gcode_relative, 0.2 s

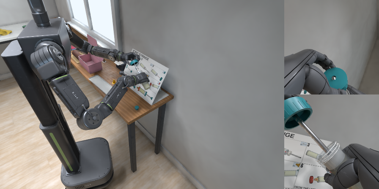R 536 -44 1094, 32 57 -76, 90 7 44, 0, tips 13 30 102, 17 47 103, 4 35 98, -11 41 100, -23 54 91. L 495 29 1191, 15 -97 -18, -90 -6 -43, 45, tips 15 -8 104, 20 -65 105, 5 -66 105, -8 -36 47, -18 -35 42. Base. Camera 283 -918 1725, 21 74 -64, 96 -27 0

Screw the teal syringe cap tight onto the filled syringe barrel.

T2 G91 G1 X0.4 Y2.8 Z-1.1 A0.0 B0.0 C0.0 S29.9
